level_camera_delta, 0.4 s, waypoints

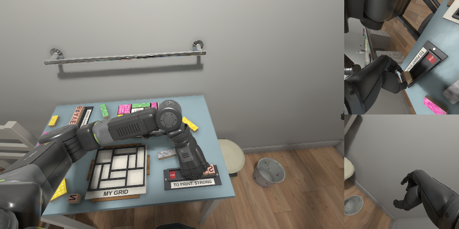R 626 474 354, 24 92 31, -27 -24 93, 34, tips 15 13 125, 15 80 125, 6 43 74, -10 40 66, -22 39 60. L 75 523 227, 47 86 21, -10 -18 98, 15, tips 13 -25 124, 15 -66 125, 7 -45 64, -10 -43 56, -22 -42 51. Base. Camera 589, -1 75 66, 100 2 0

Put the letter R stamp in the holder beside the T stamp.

R499499500500500500501i500500500m500501500r500500500l501500500 L498510500500500500486t501491498i501508498m500500500r500500500l500500500 B500500500
